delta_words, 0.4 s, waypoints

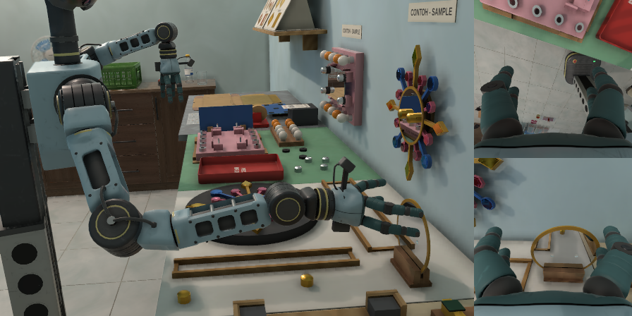R 291 356 818, 99 11 10, 10 0 -100, 112, tips 19 -79 123, 19 78 123, -19 78 123, -19 -79 123. L -243 261 1649, 0 100 0, 34 0 -94, 112, tips 19 66 131, 19 -66 131, -19 -66 131, -19 66 131. Base. Camera 488, -1 29 96, 100 4 0

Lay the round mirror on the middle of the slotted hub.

R left 1 down 40 near 19 tipaway 1 cw 2 tipright 5t500498498i500503498m500503498r500497498 L right 0 tipaway 0 B500500500
